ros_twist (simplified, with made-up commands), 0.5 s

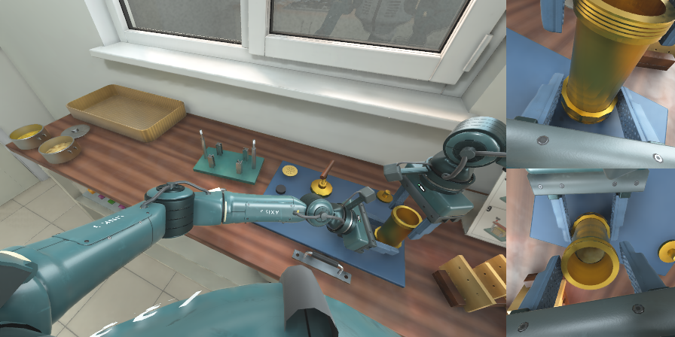R 418 -262 110, -1 0 -100, 96 27 -1, 64. L 417 -257 29, 7 -91 -42, -100 -8 0, 60. Base. Camera 110 15 513, 70 13 -70, 18 -98 0

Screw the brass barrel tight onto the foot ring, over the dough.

right_twist: {linear: {x: 0.000, y: 0.000, z: 0.000}, angular: {x: 0.00, y: 0.00, z: 2.24}}
right_gripper: {position: 0.064}
left_twist: {linear: {x: 0.000, y: 0.000, z: 0.000}, angular: {x: 0.00, y: 0.00, z: 0.00}}
left_gripper: {position: 0.051}
cmd_vel: {linear: {x: 0.000, y: 0.000}, angular: {z: 0.000}}
